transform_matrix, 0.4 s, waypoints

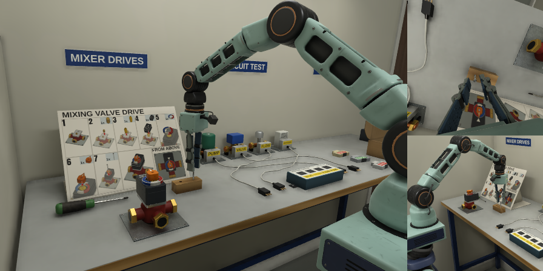R 625 108 92, 0 0 -100, -50 87 0, 28. Base. Camera -137 567 401, 82 -53 -23, -54 -84 3
matrix: -0.868 -0.497 -0.001 0.625 -0.497 0.868 0.000 0.108 0.001 0.000 -1.000 0.092; gripper: 0.028
base: 0.000 0.000 0.000

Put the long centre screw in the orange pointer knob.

gripper: 0.000
